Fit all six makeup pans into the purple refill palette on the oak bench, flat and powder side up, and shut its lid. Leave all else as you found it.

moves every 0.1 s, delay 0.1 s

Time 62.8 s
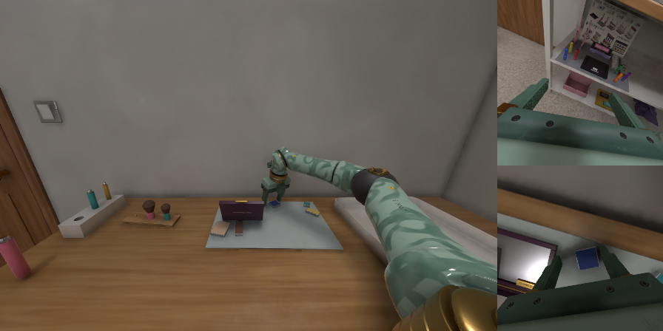C519 R525594411489597522589500546070e575543341 L396630207485548587598493521110e449575109 E454519

hold
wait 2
R501500499500500500496
hold
hold
R500499500
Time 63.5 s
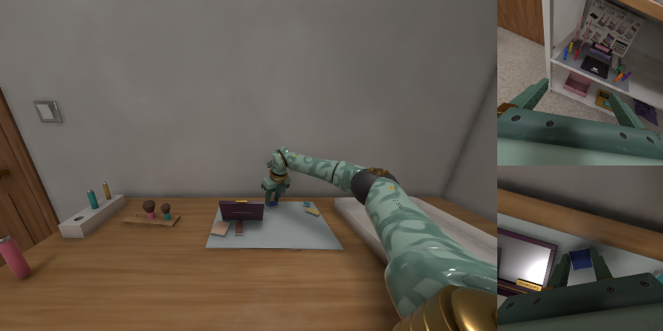C519 R525594411488597522589500546038e575543341 L396630207485548587598493521110e449575109 E454519

hold
R500494500
R499488499
R496482498501501500500
R490480495500504500500
R479485489500509500500e492490502
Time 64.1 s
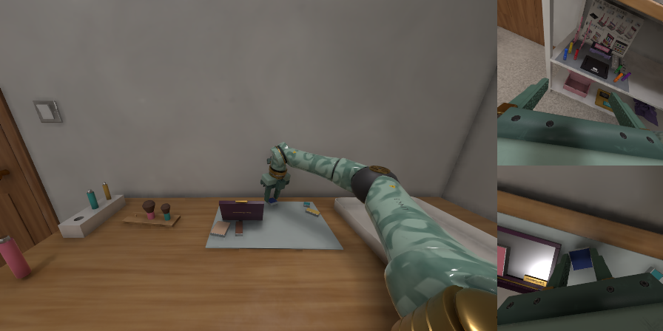C519 R524589410489597522589500545038e574541341 L396630207485548587598493521110e449575109 E454519

R470493484500514500500
R464497481500517499500
R463499480499517500500
R462500480499517500500
R464500480500517501500
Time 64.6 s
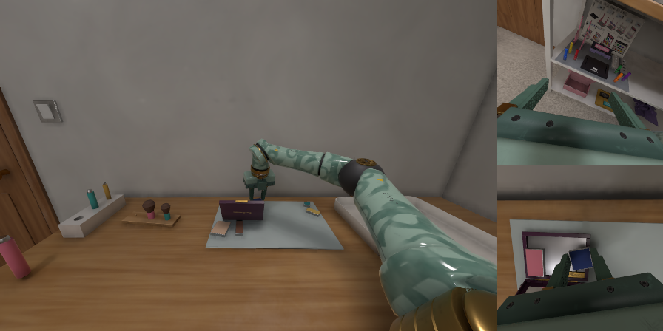C519 R507586402495597524598500520038e567537343 L396629207485548587598493521110e449575109 E454519

R468501482500515501500
R475502486500513501500
R485506492
R493508496500502500500
hold
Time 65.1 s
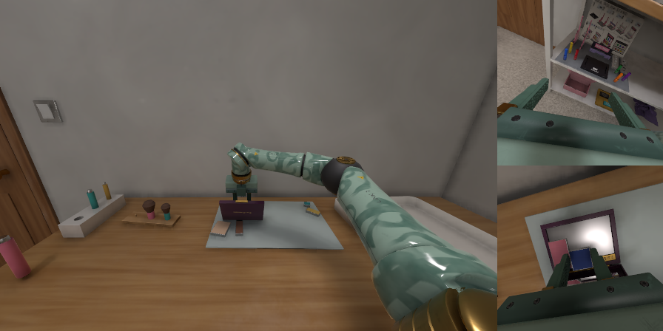C519 R494588395500597524600501498038e557537345 L396629207485548587598493521110e449575109 E454519

R500501499
hold
hold
R501502500
R500504500500500499500
R500505500
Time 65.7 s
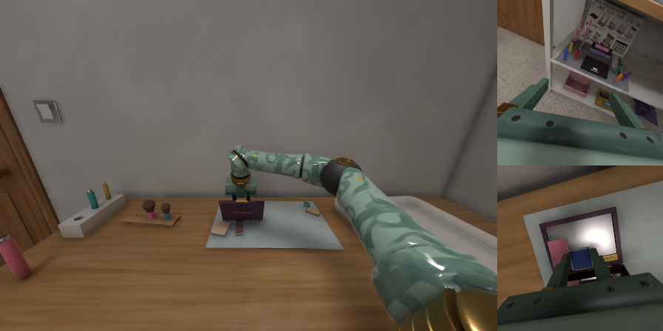C519 R494589394500597524600501499038e556537345 L396629207485548587598493521110e449575109 E454519

R500503500
R499501500
R498500500
R498501499
R499503499
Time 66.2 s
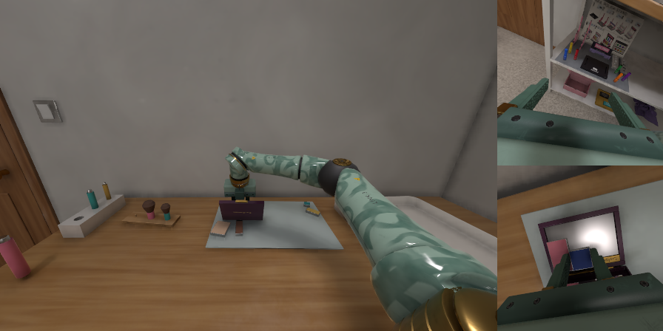C519 R493591395501597524600500498038e555538345 L396629207485548587598493521110e449575109 E454519

R499502498
R499501497
R500500498
hold
hold
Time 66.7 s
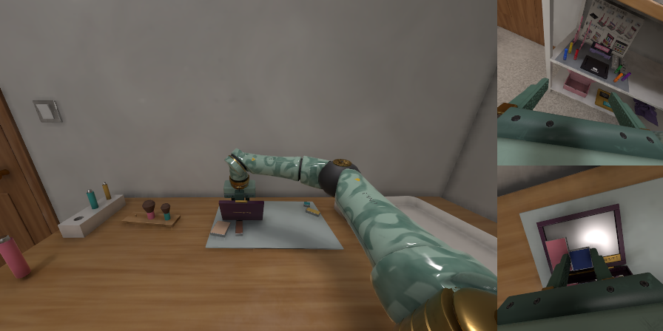C519 R493592394501597524600500498038e555538345 L396629207485548587598493521110e449575109 E454519

R500499500500500500510
R500499500500500500508
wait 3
R500500499
hold
hold
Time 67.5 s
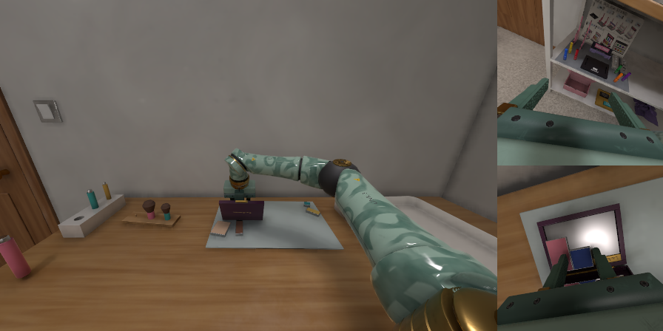C519 R493592394501597524600500498046e555538345 L396629207485548587598493521110e449575109 E454519

hold
R501493500
R502487501
R507483504501497501500
R514483508502494501500
R522488512504489501500
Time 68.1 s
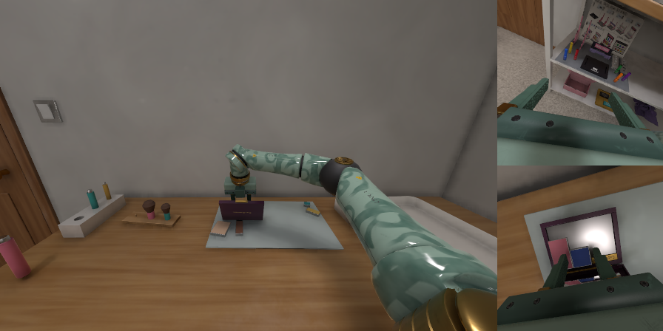C519 R494587395500597525600500500046e557537345 L396629207485548587598493521110e449575109 E454519

R527494515505485501500
R531499516506482501500
R533499517506482501500
R534499517506482502500
R534499515506482502500
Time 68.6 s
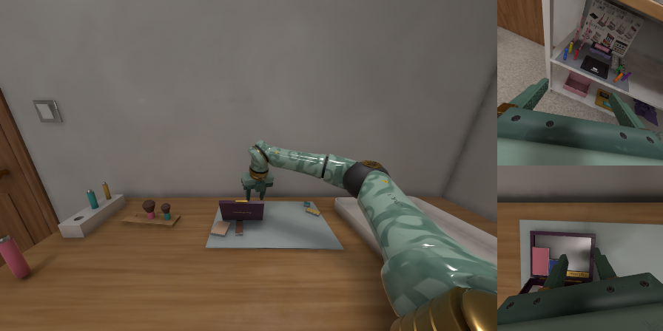C519 R508584402491594532596500527046e571539342 L396629207485548587598493521110e449575109 E454519

R535499513506482503500
R536499512506482503500
R537499511505483504500
R538499508505483504500
R538499506505482504500
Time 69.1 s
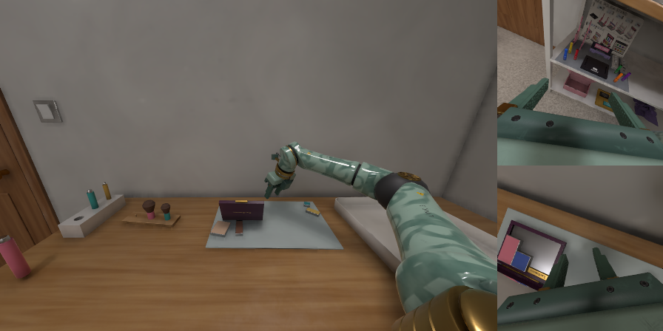C519 R527584410474590536582501557046e587544335 L396629207485548587598493521110e449575109 E454519

R538499504505482504500
R538498502504482505500
R539499500504482505500
R539499498504482506500
R537500497503483505500
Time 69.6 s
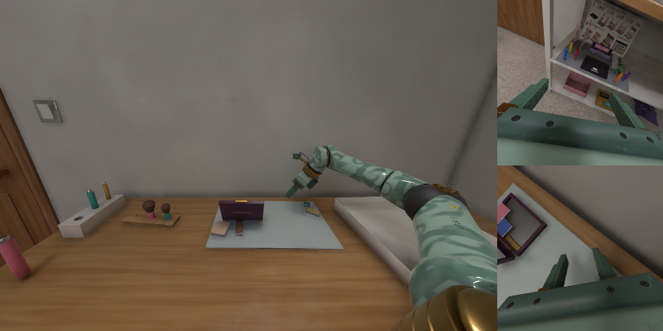C519 R547584411456584532560500580046e598547327 L396629207485548587598493521110e449575109 E454519

R532503497503485504500
R524508497502488503500
R514513498501493502500
R505514500
R501509500
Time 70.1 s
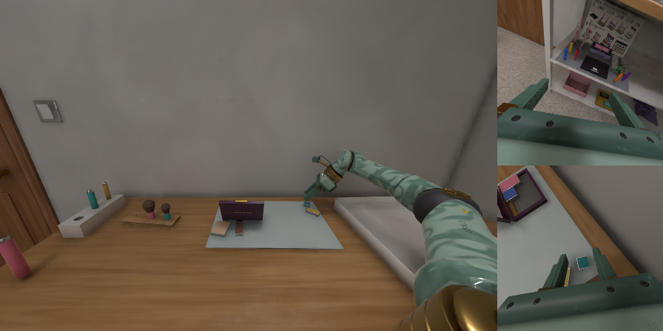C519 R562587410443579524539500592046e600548325 L396629207485548587598493521110e449575109 E454519

hold
hold
hold
R500502499501498500491
R500505499501497500489
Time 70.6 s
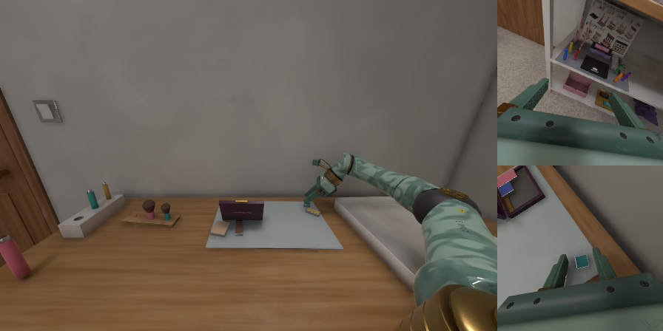C519 R562589410443579524539500592046e600548325 L396629207485548587598493521110e449575109 E454519

R501509499500497500500
R500510499
R500506499
hold
hold
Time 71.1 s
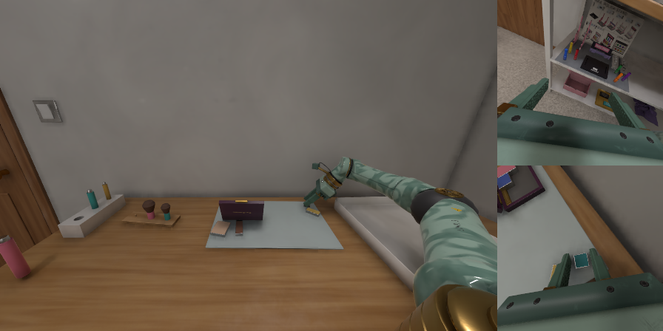C519 R562593410442579522535499594035e600548325 L396629207485548587598493521110e449575109 E454519

R500500500500500500487
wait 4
R500499500500500500496
hold
hold
R500493499
R499486499
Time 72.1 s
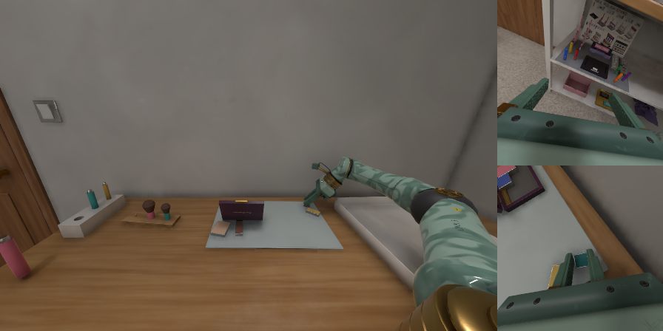C519 R562593410442579522535500594025e600548325 L396629207485548587598493521110e449575109 E454519

R493479499500499500500
R484477498
R468483496500496500500
R454491494500493500500
R447498493500492500500
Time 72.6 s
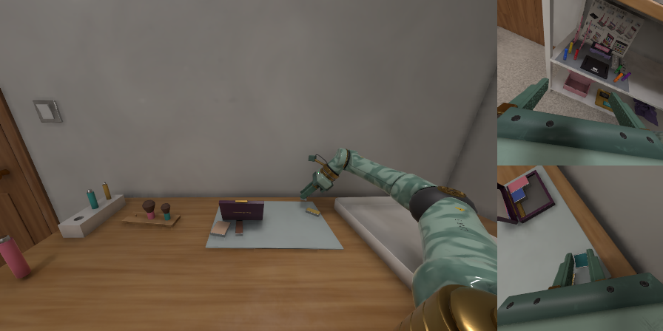C519 R552584409442579520532499595025e597547328 L396629207485548587598493521110e449575109 E454519

R446499493500493501500
R446499492499493501500
R445499492499493501500
R445500493500493500500
R445500492501493500500
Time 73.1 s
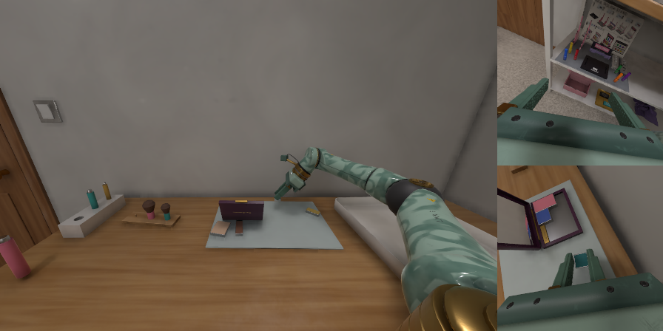C519 R526584405439579512520500598025e590546333 L396629207485548587598493521110e449575109 E454519

R445499492501493501500e473494514
R446499493500493501500
R450501494500494500500
R457505494500495500500
R473508496501497501500
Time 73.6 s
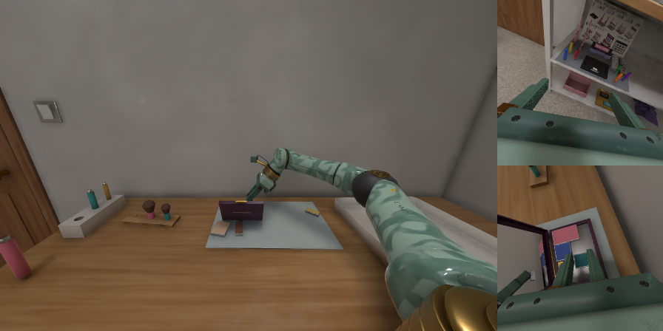C519 R497584402438579504507500600025e574544341 L396630207485548587598493521110e449575109 E454519

R489510498501498501500
R498507500
hold
hold
hold
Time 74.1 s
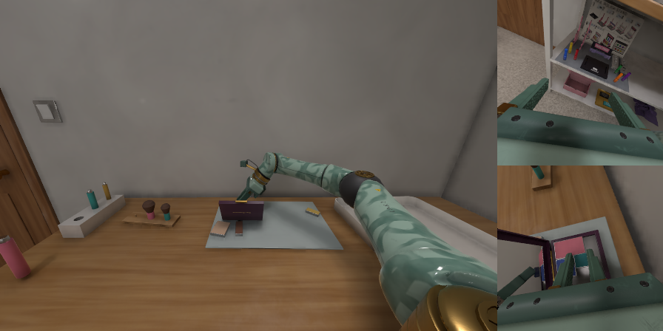C519 R490588401438578503504500600025e569545343 L396630207485548587598493521110e449575109 E454519

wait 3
R501500500
R501502500
R501504500
R501505500
R500505499
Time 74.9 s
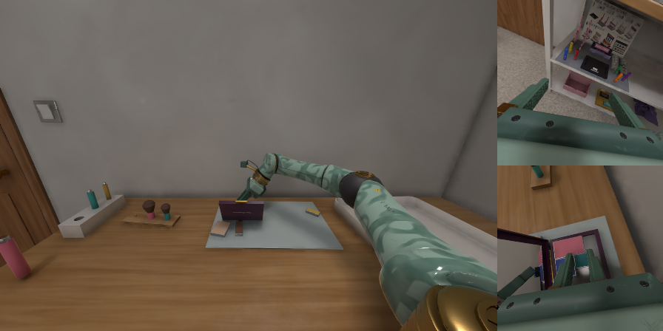C519 R490589401438578503504499600025e569545343 L396630207485548587598493521110e449575109 E454519

hold
R499501499
R499500498
R498500497
hold
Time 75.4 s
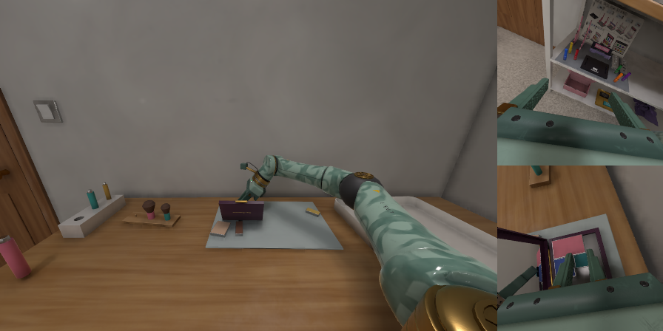C519 R490591401438578503504500600025e569546343 L396630207485548587598493521110e449575109 E454519

R499500499
hold
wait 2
R499499500500500500510
R499499500500500500508
hold
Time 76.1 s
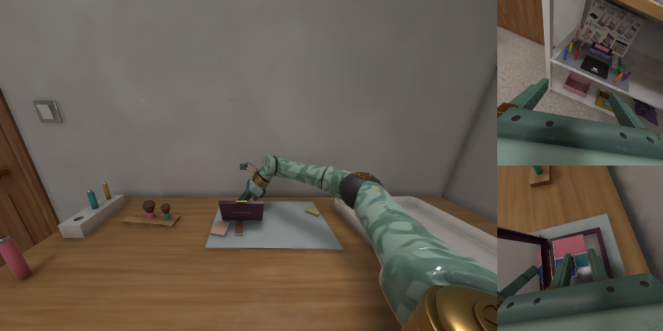C519 R489591401438578503504500600035e569546343 L396630207485548587598493521110e449575109 E454519

hold
hold
hold
R501493499
R503487499500500500503
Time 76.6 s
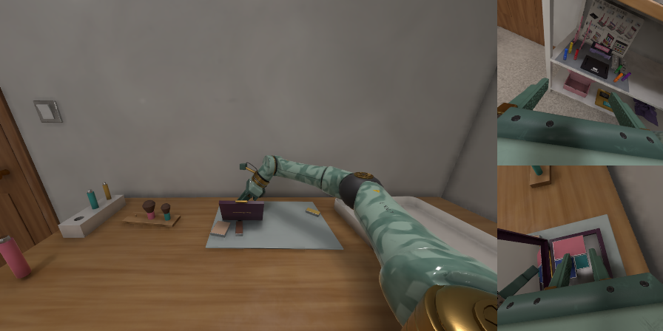C519 R489591401438578503504500600033e569546343 L396630207485548587598493521110e449575109 E454519

R512483499500503500500
R524484499500506498505
R539489498500510497500
R549495497499513496503
R556499497498515495500
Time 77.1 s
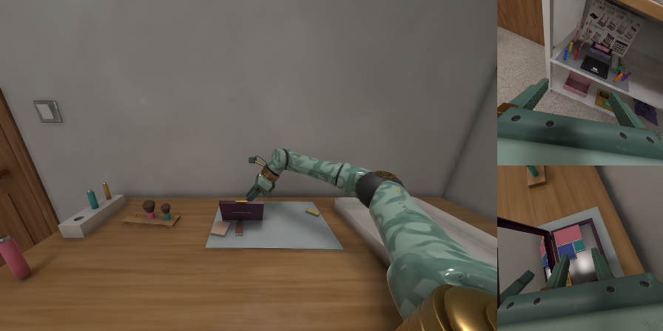C519 R502584400441580509515499599044e577544340 L396630207485548587598493521110e449575109 E454519

R557499497498516495500
R557500497498516495500
R558499497498515495500
R558500497498515495500
R557500497498515495500e525508479
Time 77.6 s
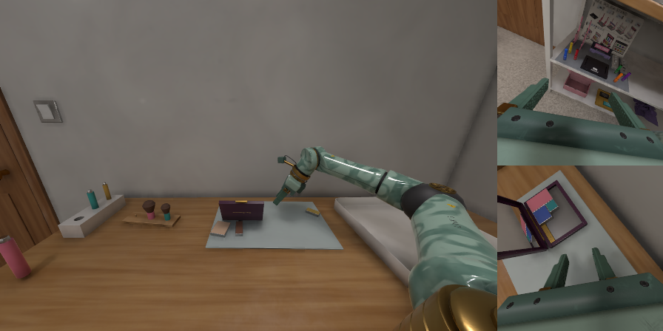C519 R531584398452585522542500591044e597547328 L396630207485548587598493521110e449575109 E454519

R558500497497515495500e522509479
R556501498497515495500e518508481
R549505498497513496500e514506484
R539510498498510497500
R523513499499506498500
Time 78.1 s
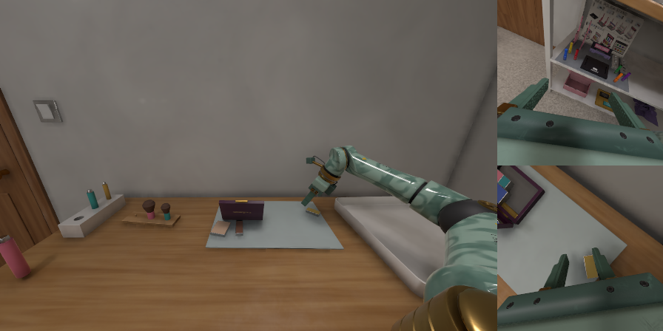C519 R559585397465589529564500577044e607550317 L396629207485548587598493521110e449575109 E454519

R509513500
R501509500
hold
hold
hold
R501503499500499500492
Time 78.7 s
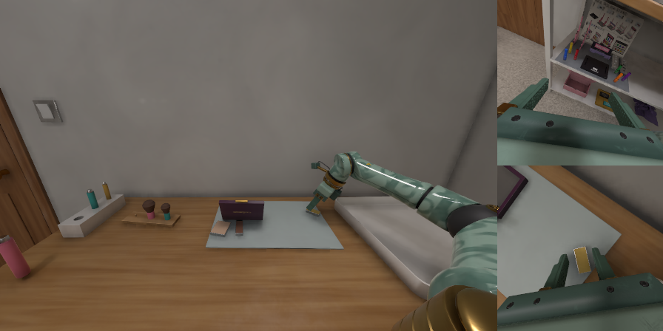C519 R563590397467590529566500575044e609551314 L396629207485548587598493521110e449575109 E454519

R501508499500499500491
R501510499500499500500
R501509499
R500505499
R500501500
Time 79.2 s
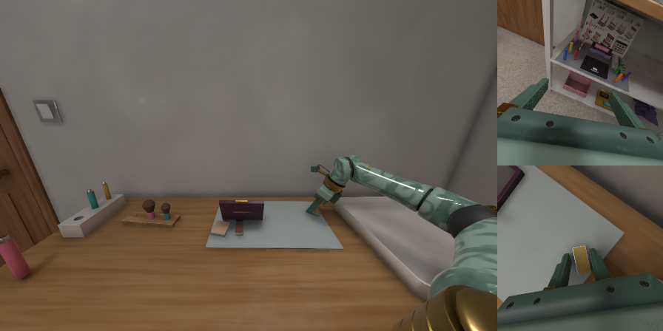C519 R564593396467590529565500576035e610551314 L396629207485548587598493521110e449575109 E454519

hold
R500499500500500500487
hold
hold
hold
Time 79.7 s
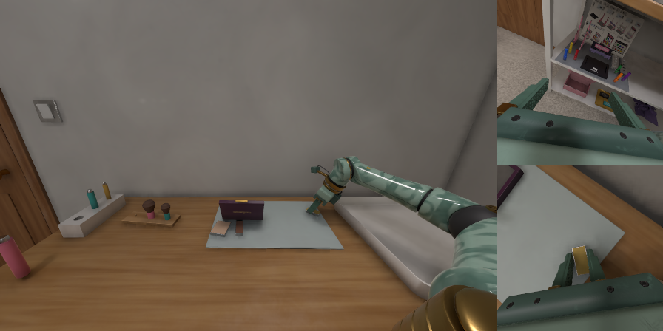C519 R564594396467590529565500576025e610551314 L396629207485548587598493521110e449575109 E454519

R501493500500500500496
R499486500
R493479499500499500500
R484477499500496500500
R469483499500490500500
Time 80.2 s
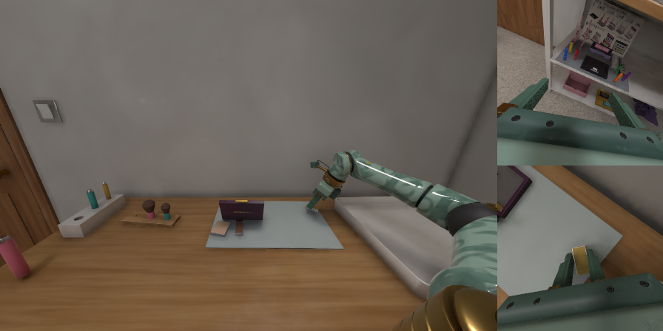C519 R562587396467590529564500577025e609550315 L396629207485548587598493521110e449575109 E454519

R454492498500485500500
R446497497500482500500
R443499497500481501500
R442500497499481501500
R442500497500481501500
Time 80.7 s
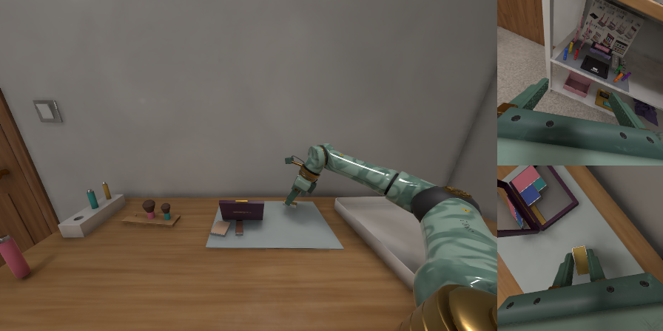C519 R536584395460590517539500592025e600547325 L396629207485548587598493521110e449575109 E454519

R443499497500482501500e466492525
R445499497500482501500e464491522
R450500498501483501500e464491520
R459504498501486500500
R475508499501492500500
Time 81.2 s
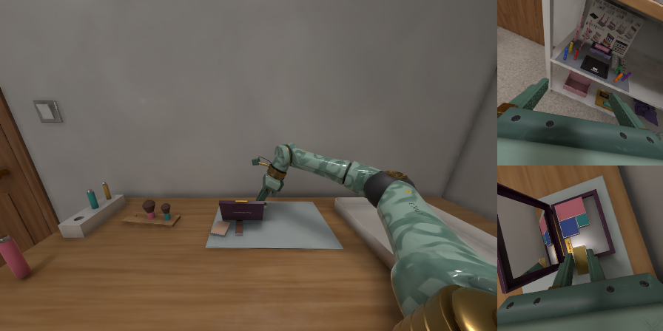C519 R507585394456590503508500600025e581543338 L396629207485548587598493521110e449575109 E454519

R490511499
R498507500500500501500
R500502500
hold
hold
hold
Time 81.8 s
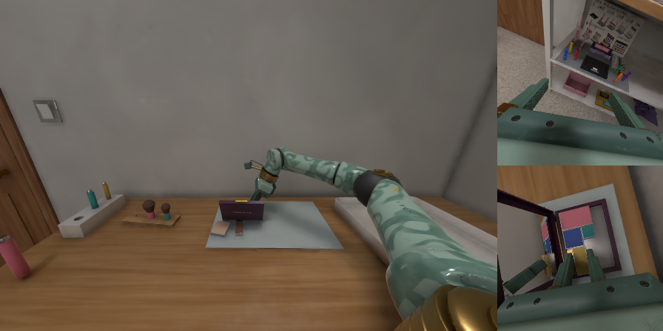C519 R502588394455589502503500600025e576543340 L396629207485548587598493521110e449575109 E454519

hold
R501500500
R501501500
R501503500
R500504500
R500503500
R499502500
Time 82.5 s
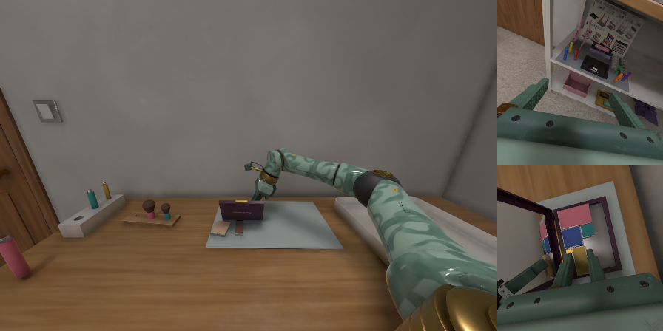C519 R503590394455589502503500600025e576544340 L396629207485548587598493521110e449575109 E454519

R499501499
R498501499
R499503499
R499504499
R499503498
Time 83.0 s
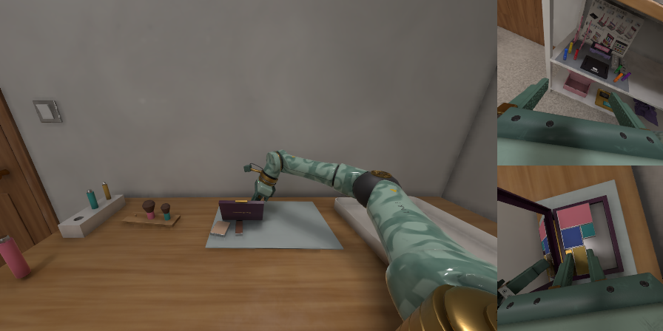C519 R502591394455590502503500600025e576544340 L396629207485548587598493521110e449575109 E454519

R499501498
hold
R500501499
hold
hold
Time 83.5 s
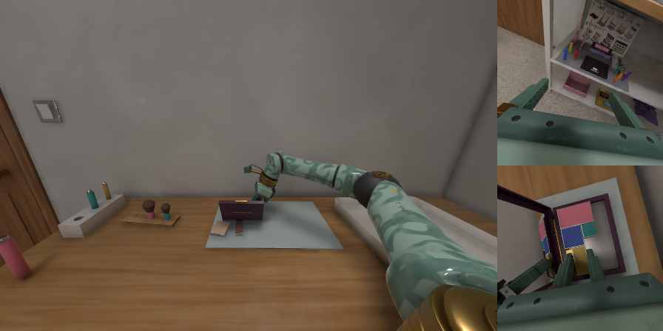C519 R502592394455590502503500600025e576544340 L396629207485548587598493521110e449575109 E454519

hold
R499499500500500500510
R499499500500500500508
hold
hold
hold
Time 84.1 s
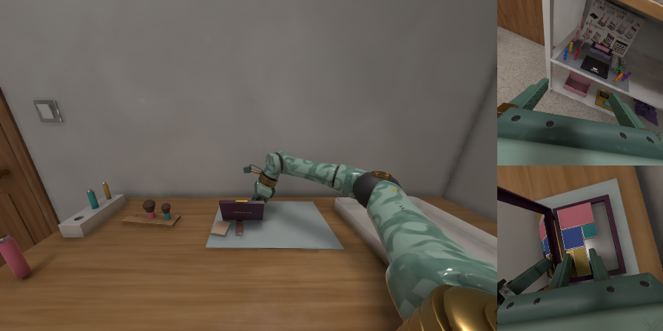C519 R502592394456590502503500600033e576544340 L396629207485548587598493521110e449575109 E454519

hold
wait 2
R501493500
R500485499
R500475499500503501500
R499469498501506501505
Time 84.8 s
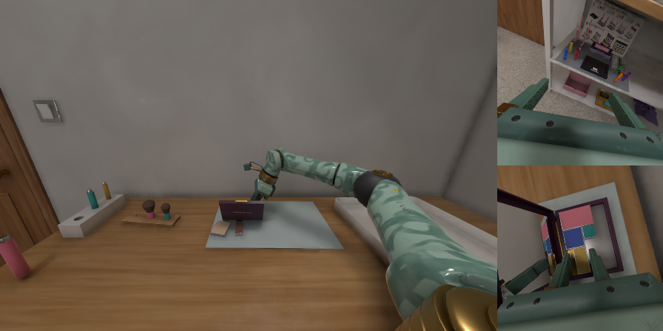C519 R502588394455589502504500600033e576544340 L396629207485548587598493521110e449575109 E454519

R499464498501511502500
R498462497501516503504
R498461494500519503500
R497464489500520503500
R495470483501519504500
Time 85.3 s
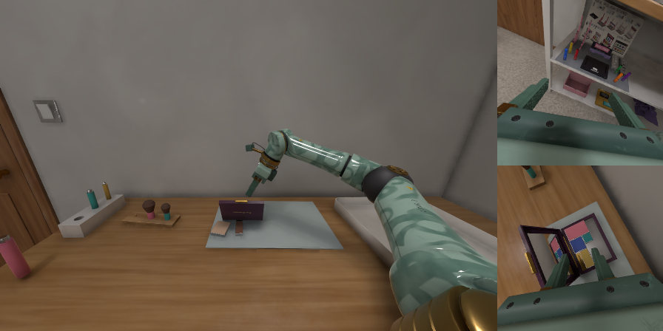C519 R501569392453587515529499596042e580540338 L396629207485548587598493521110e449575109 E454519

R494476477502519503500
R493483473502519503500
R492489471502519503503
R492494468502519503500
R492496465502519502500
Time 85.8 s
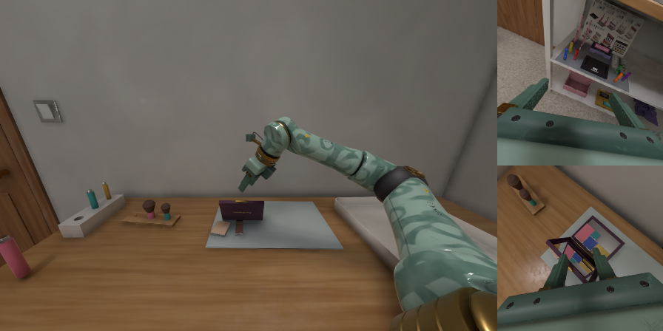C519 R498559379457584534561499579045e584539336 L396629207485548587598493521110e449575109 E454519

R491500464502519502500e495493503
R491503467502519503500e491492505
R493506472502520503500e487492506
R494510477502520502500e482492508
R494515483502519502500e480493508
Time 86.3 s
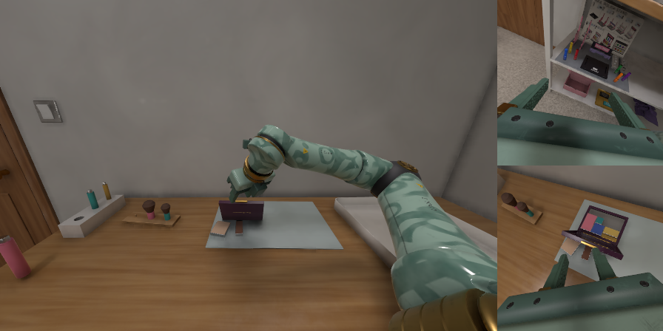C519 R493561362469580551585500553045e581537337 L396629207485548587598493521110e449575109 E454519

R495521489503519501500
R497529499503519501500
R499533508503519501500
R501535514503519501500
R501534516503518500500e478503506
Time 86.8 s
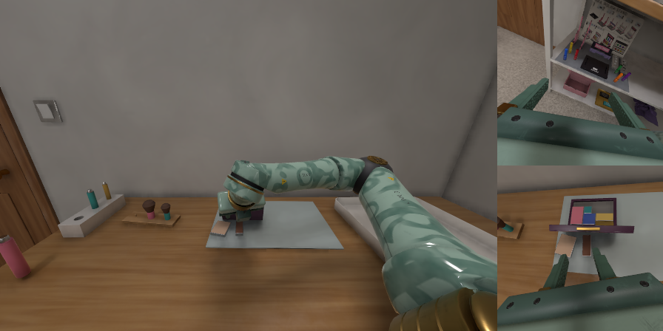C519 R491574361487576563598500520045e570535342 L396629207485548587598493521110e449575109 E454519

R501530518502513500500e485503504
R501525519502508500500e491502502
R502519517e498503501
R501511513
R501505508
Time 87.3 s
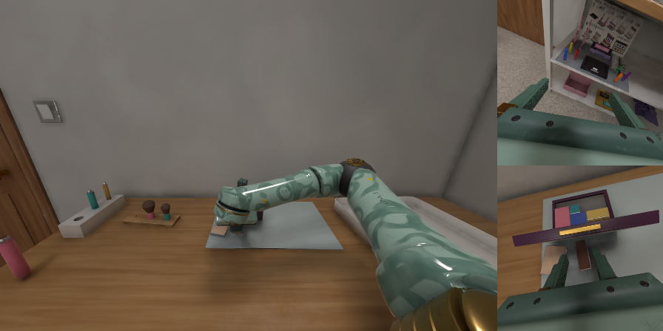C519 R492588370499574567600499503045e563537344 L396629207485548587598493521110e449575109 E454519

hold
hold
hold
R501504502500500500491
R501507505500500500490
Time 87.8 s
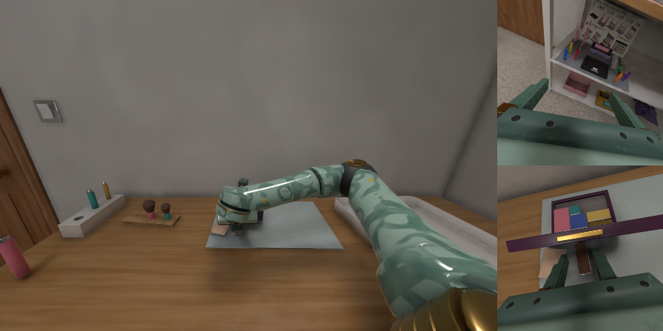C519 R492589372498574567600500503045e564538344 L396629207485548587598493521110e449575109 E454519

R501509505
R501508502e500500500
hold
hold
hold
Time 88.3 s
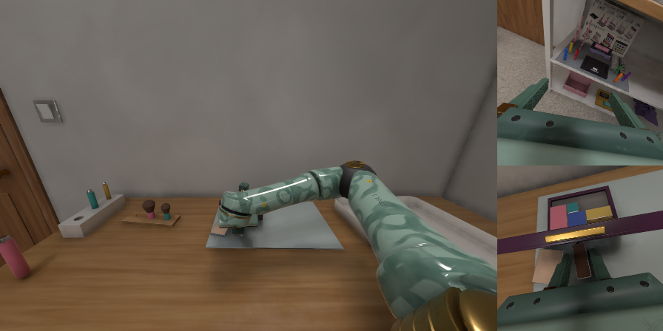C519 R492593373498574567600500503035e564539344 L396629207485548587598493521110e449575109 E454519

R500500500500500500487
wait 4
R500499499500500500496
hold
hold
hold
R500495496
R500489491
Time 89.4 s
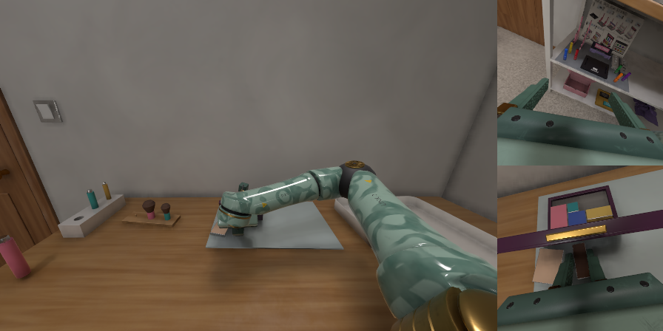C519 R492593373498574567600499503025e564539344 L396629207485548587598493521110e449575109 E454519

R500481484
R500476480500499500500
R499470479500495500500
R499465480500490500500
R499459480500485500500
